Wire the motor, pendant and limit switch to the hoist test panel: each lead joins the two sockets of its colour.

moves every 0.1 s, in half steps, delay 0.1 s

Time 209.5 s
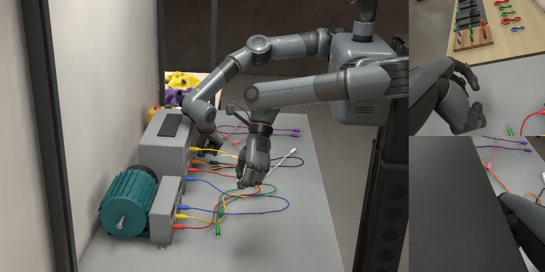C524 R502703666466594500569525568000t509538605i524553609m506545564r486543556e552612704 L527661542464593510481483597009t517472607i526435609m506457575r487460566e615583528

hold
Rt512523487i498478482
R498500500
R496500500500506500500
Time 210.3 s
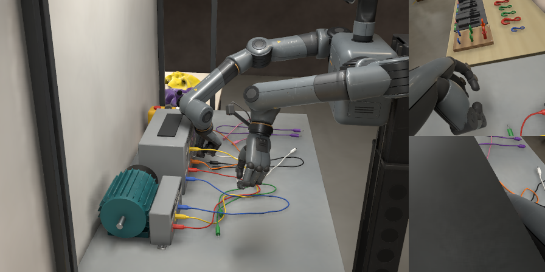C524 R501703666467594503575524561000t505541604i524551609m506546563r486543555e553614702 L527661542464593510481483597009t517472607i526435609m506457575r487460566e615583528

R480500502500512502500t514514494i499484488r500500501
R476502504500508502500t515516492i499482486m500499500
R472502505t515518491i498479483
R472502503t516518490i498477481m500499500
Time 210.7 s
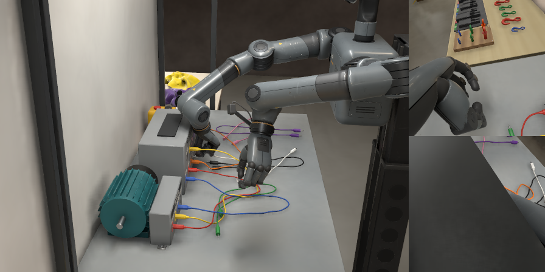C524 R499702666467594506579525556000t505546602i524551610m506545563r486543556e553616698 L528660542463593510481483597009t517472607i526435609m506457575r487460566e615583528

R476502502t516518490i498477479
R480502504i498477478
R480502504t516517491i498477477
hold
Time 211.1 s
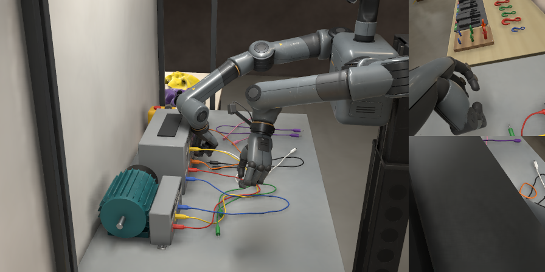C524 R498702666465594505578526556000t505548602i524550610m506545563r486543556e553617698 L528660542463593510481483597009t517472607i526435609m506457575r487460566e615583528

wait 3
R480504506
hold
R480506506
hold
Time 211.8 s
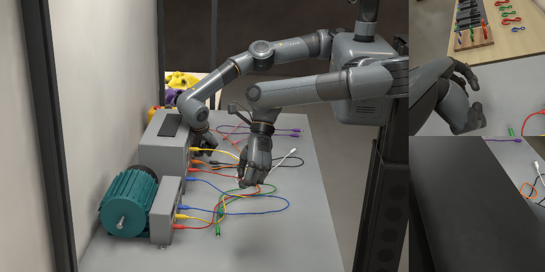C524 R498702666465594504578527557000t505548602i524550611m506545563r486543556e553616698 L528660542463593509481483597009t517472607i526435609m506457575r487460566e615583528

hold
R481506508
R481508508
hold
R481508508
R481506508
R480506506
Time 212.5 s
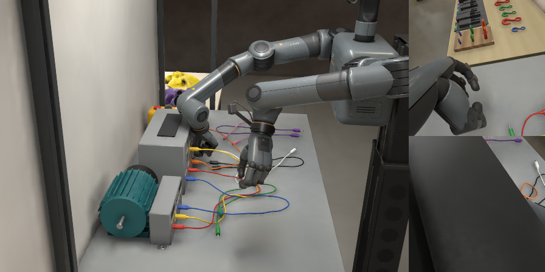C524 R498703666465593504578527557000t505548602i524550610m506545563r486543556e553617698 L528660542463593510481483597009t517472607i526435609m506457575r487460566e615583528

R480508506
hold
R481510508
R481510510
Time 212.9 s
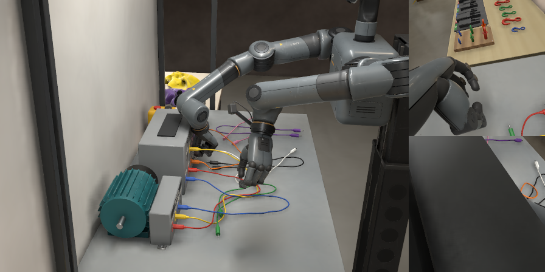C524 R498703666465593504578527557000t505548602i524550610m506545563r486543556e553617698 L529660542463593509481483597009t517472607i526435609m506457575r487460566e615583528

R481508512
hold
R481506510
R481504510
R481506508
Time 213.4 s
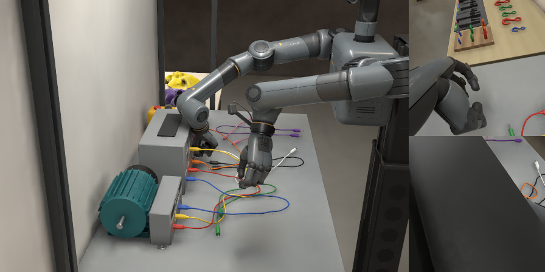C524 R498703666465593505578527557000t505548602i524550610m506545563r486543556e553616699 L528660542463593510481483597009t517472607i526435609m506457575r487460566e615583528

hold
R481508508
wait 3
R479508510
hold
